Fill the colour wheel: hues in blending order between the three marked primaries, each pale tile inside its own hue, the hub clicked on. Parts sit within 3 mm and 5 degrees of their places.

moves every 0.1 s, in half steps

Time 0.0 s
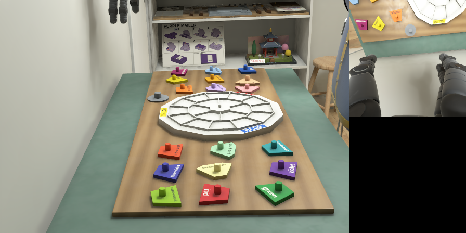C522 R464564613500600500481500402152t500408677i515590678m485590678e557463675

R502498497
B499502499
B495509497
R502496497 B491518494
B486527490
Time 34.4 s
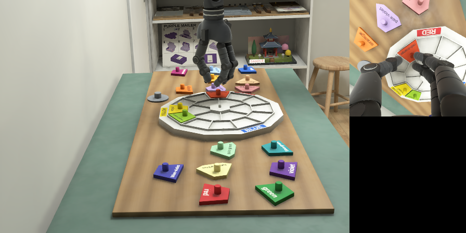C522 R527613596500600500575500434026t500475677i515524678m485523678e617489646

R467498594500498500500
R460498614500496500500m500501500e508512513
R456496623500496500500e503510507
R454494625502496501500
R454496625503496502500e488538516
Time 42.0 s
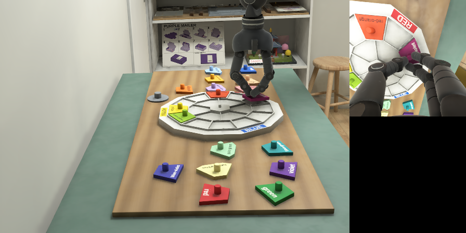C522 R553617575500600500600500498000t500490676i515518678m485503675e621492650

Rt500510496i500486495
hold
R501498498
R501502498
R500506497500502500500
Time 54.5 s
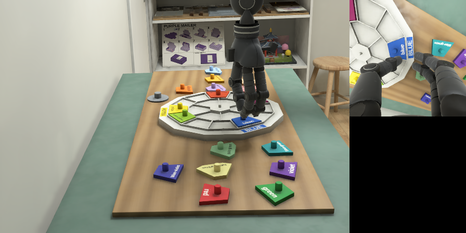C522 R543613526500600500535500406026t500474677i515524678m485523678e586489618

R529498363500488500500e437492403
R529500363500488500500e439496397
R526504368500488500500e443502395
R525506373498488499500e448506398
R521516392498490499500e454514413
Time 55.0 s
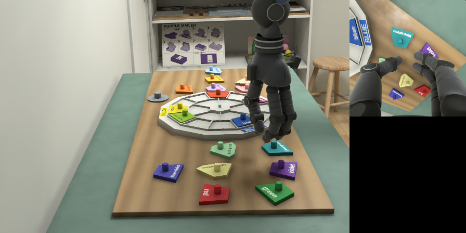C522 R550614494500600502544501410027t500474677i515524678m485523678e570487588

R518526417497494500500e463520432
R510524448497496500500e475520460
R504514474e486516482
R503506490
R502502497
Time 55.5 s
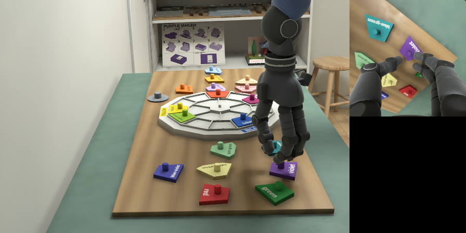C522 R553619478500600501548501412027t500474677i515524678m485523678e564490576

R501500498
R501500498
hold
hold
R503506500t500505500i500496500m500496500
R506514499t500506500i500495500
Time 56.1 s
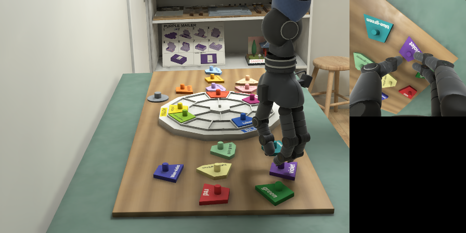C522 R553620478500600500548500412023t500477677i515523678m485522678e564491577

R504522498m500496500
R503524500t500506500i500495500m500495500
R503520500t500506500i500495500
R501514498t500506500i500495500m500496500
Rt500506500i500495500m500495500
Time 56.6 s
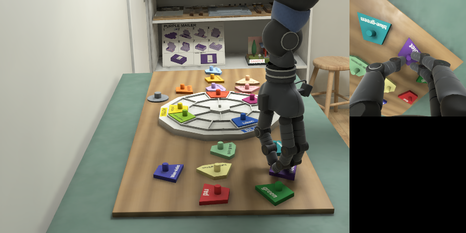C522 R553625478500600500548500412009t500485677i515517678m485516678e561494576

Rt500505500i500500499
Rt500506500m500495500
Rt500500499i500500499m500495500
Rm500495500
Ri500500501m500495500
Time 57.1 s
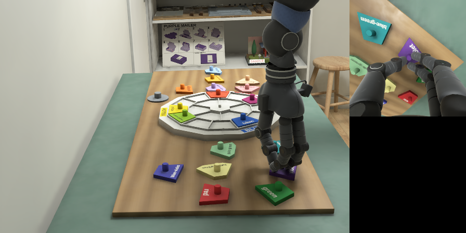C522 R553625478500600500548500412004t500487676i515517678m485509678e561494576

Rt500507498i500497499m500499499
R501502498t500513496i500494498m500497498
Rt500516494i500491497m500493496
R502500497
R502498497t500512495i500489496
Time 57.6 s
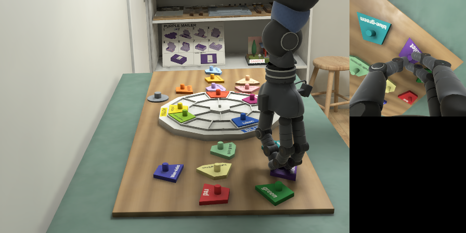C522 R553625478500600500548500412000t500491676i515518678m485504675e561494576

R502496497t500511495
R501486498
R501474498
R502452501
R503434510e532458521
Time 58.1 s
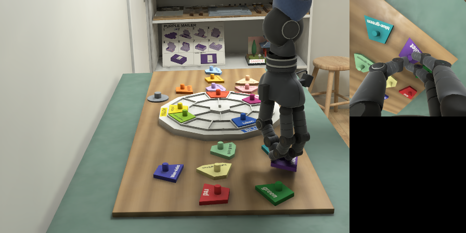C522 R553618479500600500548500412000t500491676i515518678m485504675e564491578

R501440536500496500500
R502458566500494500500
R503478596500494500500
R502492617501494498500e552496606
R505498627501492498500e561498613
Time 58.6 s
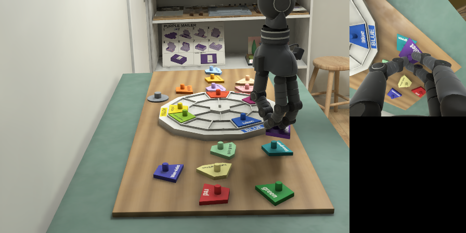C522 R554610502500600500553500415000t500491676i515518678m485504675e576485598

R506498622503492500500e562504609
R504498624503492500500e569508606
R503496623503492500500e573510604
R504496624503492500500e578512600
R504498624503492500500i500487495e581512596
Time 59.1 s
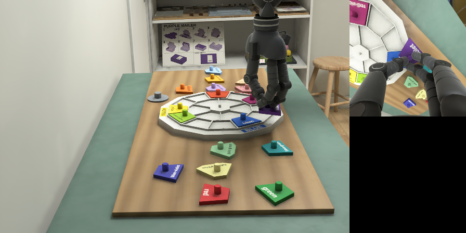C522 R555610532500600500558500419000t500491676i515518678m485504675e595487627

R502498620503494500500e581514586
R503498613503494500500e578516576
R503504591503494500500e563518563
R503508568502496501500e544518544
R500506542
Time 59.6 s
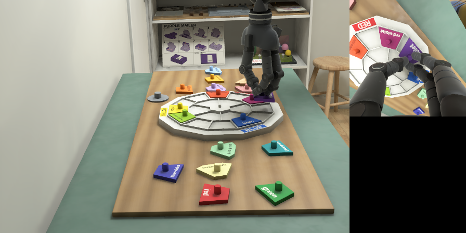C522 R556612561500600499563500422000t500491676i515518678m485504675e614491645

R499504519503498500500
hold
R501500498
R502500497
hold
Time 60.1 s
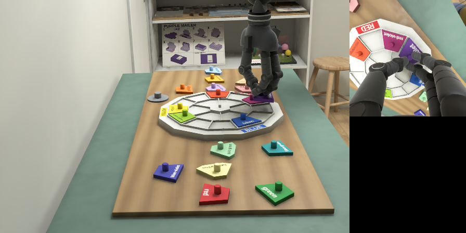C522 R556613563500600500563500423000t500491676i515518678m485504675e615492646

hold
hold
R498504499500496500500
R497512498500494500500
R498518499500494500500
R500516497
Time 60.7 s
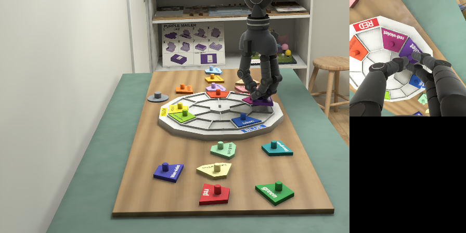C522 R555616563500600500566500425000t500491676i515518678m485504675e613494646

R501510498
R502504497t500510496
hold
hold
R501498498
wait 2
R500502497
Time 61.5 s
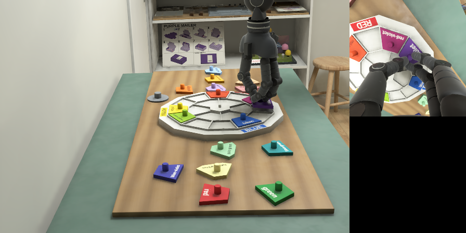C522 R555617563500600500566500425000t500491676i515518678m485504675e613495647

R500506497
R500510497
R500514497
R501512498
R501508498
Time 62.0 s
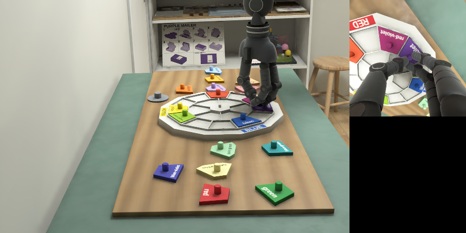C522 R555620563500600500566500425000t500491676i515518678m485504675e611497647

R501504498i500486495
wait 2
R500500497t500505498i500493498m500498499
Rt500499500i500499500m500499500
R501498498t500498500i500501500m500502500
Rt500497500i500503500m500503500
R500496497t500496500i500504500m500505500
R500492497t500489500i500508500m500511501
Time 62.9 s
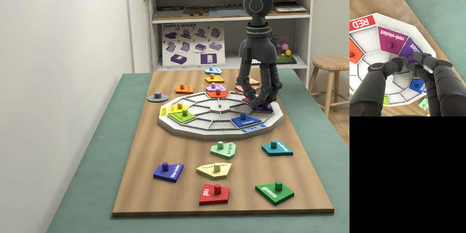C522 R555620563500600500566500425003t500488676i515521678m485507676e611497647

R502482497t500486500i500512500m500515502e510488500
R502474497i500508500m500513502
R502466494i500502500m500509501
R501464488i500496500
R500476463500498500500i500493500
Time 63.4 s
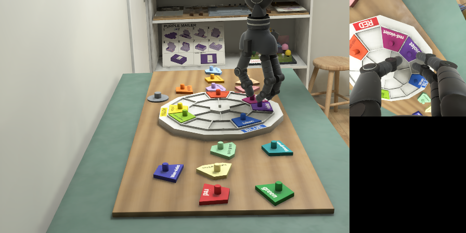C522 R555614562500600500566500425029t500475676i515529678m485522677e613493646

R499490433500494500500
R499498398500492500500e434484438
R498498376500492500500m500501501e421480421
R501498362500492500500e413484408
R501500365500492500500e416492408
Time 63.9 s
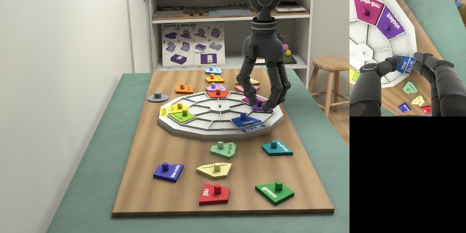C522 R554613535500600501571501429027t500474676i515524678m485524678e595488627

R501502368499492502500e421496404
R500506374497492500500e428502409
R501516392497494500500
R501526420498496499500
R500522448
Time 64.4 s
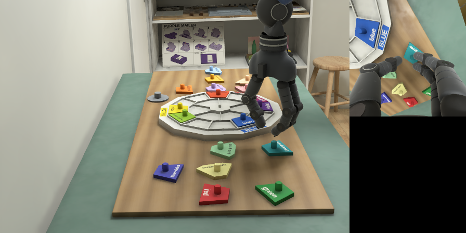C522 R554617506500600501575501434027t500474676i515524678m485524678e576488603

R499512474499498502500
R501506491
R502504497
hold
hold
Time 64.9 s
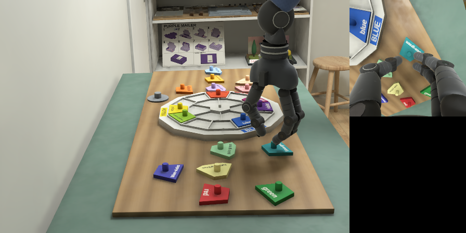C522 R554619503499600501575501434027t500474676i515524678m485524678e574490600

hold
R502506497t500504501i500495500m500494500
R504514498498500499500
R504522498t500504500i500495500
R501526498t500505500i500495500m500494500
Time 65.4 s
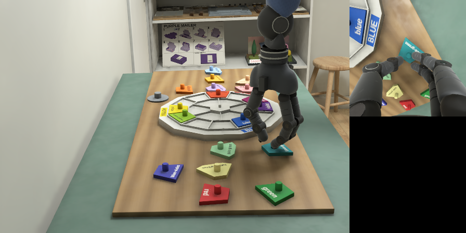C522 R554622503500600500575500434019t500478677i515519678m485519678e572492601

R502522497t500506500i500495500m500494500
R502514497i500495500m500494500e496508499
Rt500505500i500495500m500494500
Rt500505500i500500499m500494500
Rt500506500i500501500m500494500
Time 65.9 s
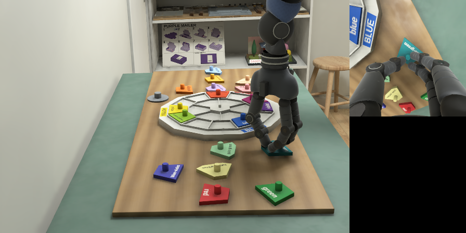C522 R555625503500600500575500434006t500485677i515516678m485510679e571493600

Rt500502499i500497499m500498499
Rt500506497i500491498m500497498
Rt500510495i500487496m500493496
Rt500512494i500487495m500492496
Rt500512495i500488496
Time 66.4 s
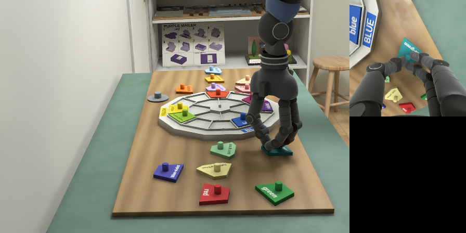C522 R555625503500600500575500434000t500487676i515514677m485502675e571494600

hold
Ri500489496
R501500498
R501496498
R501486498
R503472500t500508496i500489496m500500501
R500448503500504500500t500504499i500492498m500503502
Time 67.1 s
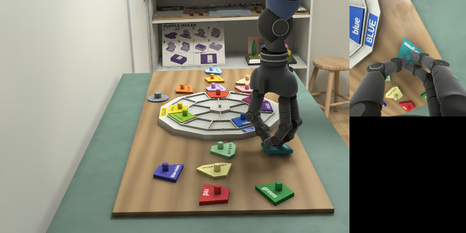C522 R555622503500600500575500434000t500488675i515515678m485502675e573492600

R495430506500512500500t500502499i500493498m500504502
R486438517500532500500t500503499i500492498m500502501e534470525
R476462530501552498500t500505498i500491497e526488529
R466482540501568498500t500507497i500490496m500498499e519506536
R462494546500576500500t500509496m500497498e514518542
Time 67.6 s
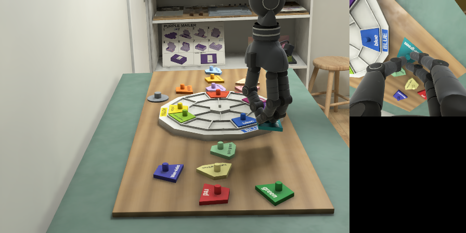C522 R550610509500600499548499412000t500487676i515514678m485504676e580487607

R462498549500580500500t500510496i500489495m500496498e511522543
R463498548500578500500t500511495i500488495e510522537
R464498546501578498500i500487495e510522534
R463498548502580501500m500497499e511522533
R463498548502578501500t500510496e520494520
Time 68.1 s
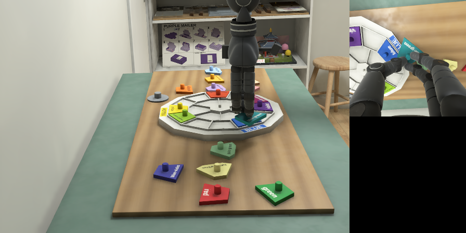C522 R539610523501600499476499403000t500488675i515514678m485502675e583492617

R462498549502580501500e524482515
R463496548502578501500e518498520
R466500544500574500500e510518527
R470506538500562500500
R477508528502548501500
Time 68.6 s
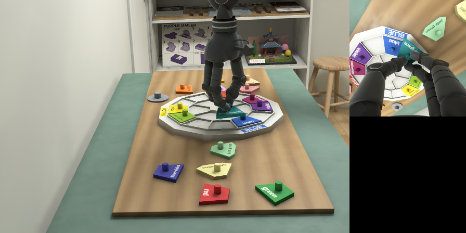C522 R530611535501600499420500440000t500488676i515514678m485501675e587492622

R488508516502530501500
R494504505502514501500
R500502500t500508497m500499500
Rt500504499i500490497m500502501
R501500498500500500500t500503499i500491497m500503501
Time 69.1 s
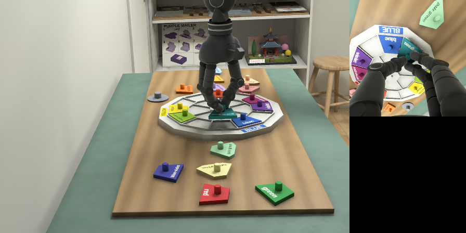C522 R528613538500600500413500452000t500487676i515514678m485502675e587495624

hold
Ri500492497
hold
R501498496
R498504496500494500500
R497512498500488500500
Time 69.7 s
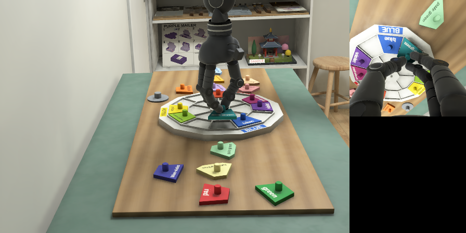C522 R528613538500600500413500451000t500486676i515514679m485504676e586495624

R498516499500488500500
R500514497
R500508497
R500504497
hold
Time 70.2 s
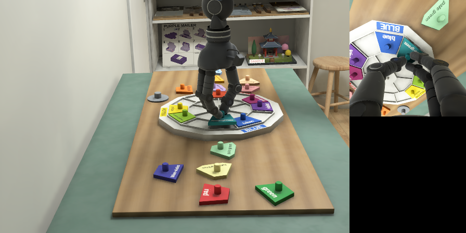C522 R527617538500600499416500446000t500486676i515514679m485504676e585497624

hold
hold
R501502498
R501506498
R501510498e497504500
R501510498
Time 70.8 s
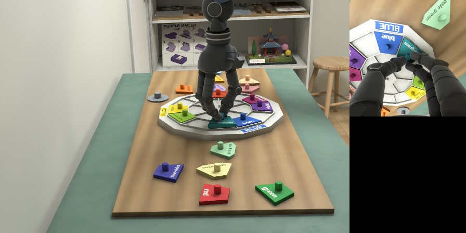C522 R527619538500600499416500446000t500486676i515514679m485504676e585498624

R501510498
R501508498
R501504498
hold
Rt500506498i500491496m500499500
Rt500507498i500490496
Rt500506498i500492497m500498499
Rt500502499i500497499m500500499
R500498497t500499500i500501500m500502500
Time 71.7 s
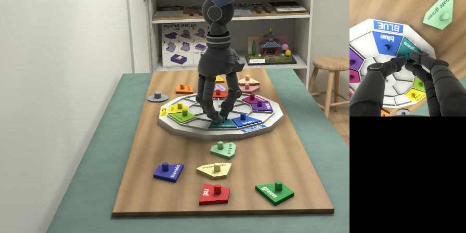C522 R527621538500600499416500446000t500487676i515514678m485503675e584499624

R500496497t500497500i500502500m500504501
R501496498t500496500i500503500m500505501
R502494497t500495500i500504500m500505501
R502490497t500491500i500509500m500515501
R501482498i500507500m500515502
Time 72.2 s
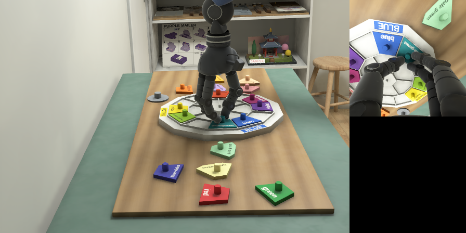C522 R527620538500600499416500446009t500482677i515518678m485508676e584498624

R501472498
R499466494500498500500m500507501
R493466485500496500500
R476480458502490501500e476486461
R458492428502482501500e453490432
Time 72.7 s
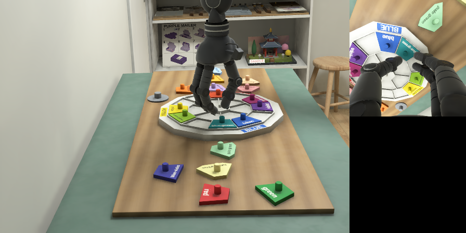C522 R525613535500600499418500443026t500475677i515524678m485523678e584494620

R439498400501474498500e436496407
R430498385500468500500e431502391
R426498380502468501500e434502383
R427498379500468503500e440504378
R426500377499466502500e444508373
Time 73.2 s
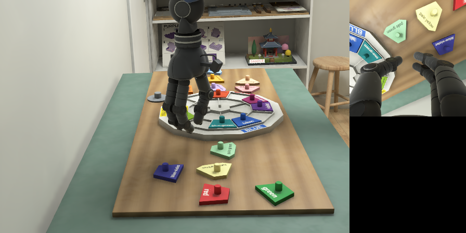C522 R506613506501600500437501423026t500475677i515524678m485524678e567493590

R430506385499468502500e452512379
R438516401500474503500e458520394
R451526421499480504500e466526414
R471524452498486503500
R486514478
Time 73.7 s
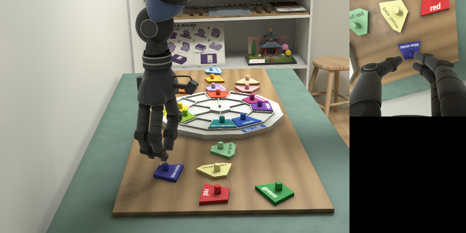C522 R492617483501600501454501411026t500475677i515524678m485524678e557497564

R497506493500498503500
R501502498
hold
hold
hold
hold
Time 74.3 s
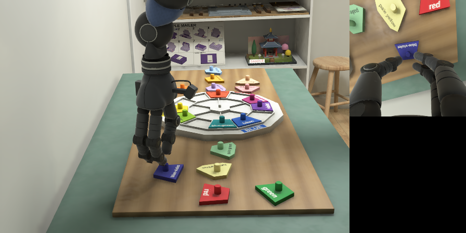C522 R491619482500600501456500410026t500475677i515524678m485524678e557498563

hold
R502498501
hold
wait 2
R503506500t500505500i500494500m500495500
R503514500498500499500
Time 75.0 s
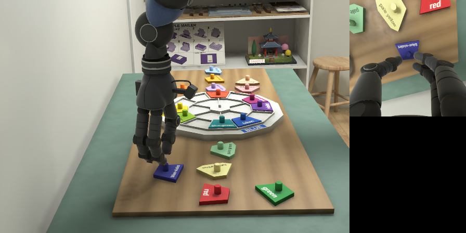C522 R491620482500600501456500410025t500476677i515523678m485523678e557498563

R503522500t500505500i500494500m500495500
R502526501t500505500i500494500m500495500
R501520498t500505500i500494500m500495500
R501512498t500505500i500494500m500495500
Rt500505500i500494499m500495500
